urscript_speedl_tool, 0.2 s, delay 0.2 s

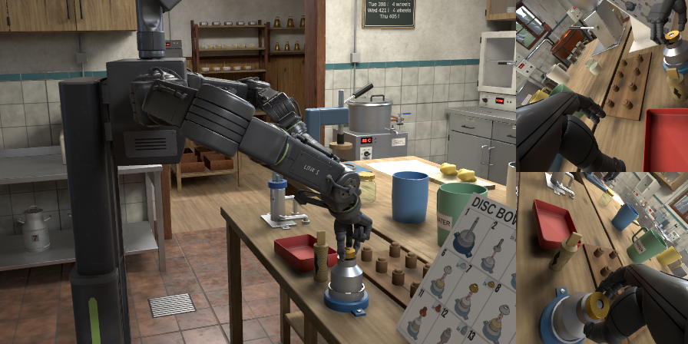R 179 430 1092, -1 100 -2, 52 2 86, 37, tips 13 14 104, 20 64 106, 5 63 105, -9 36 47, -18 35 43. L 137 344 1397, 0 100 0, -92 0 40, 60, tips 13 -3 104, 20 -76 105, 6 -75 105, -9 -34 55, -18 -32 50. Base. Camera 546, 0 23 97, 100 2 0

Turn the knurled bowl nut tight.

speedl(in_tool([-0.001, 0.002, -0.004, -0.01, 0.00, -1.91]), a=5) # right
rq_move(139) # right
set_thumb([0.000, 0.000, 0.000]) # right
set_index([0.000, 0.000, 0.000]) # right
set_middle([0.000, 0.000, 0.000]) # right
set_ring([0.000, 0.000, 0.000]) # right
set_little([0.002, -0.003, 0.005]) # right
speedl(in_tool([0.000, 0.000, 0.000, 0.00, 0.00, 0.00]), a=5) # left
rq_move(64) # left
set_thumb([0.000, 0.000, 0.000]) # left
set_index([0.000, 0.000, 0.000]) # left
set_middle([0.000, 0.000, 0.000]) # left
set_ring([0.000, 0.000, 0.000]) # left
set_little([0.000, 0.000, 0.000]) # left
set_base([0.000, 0.000, 0.00])
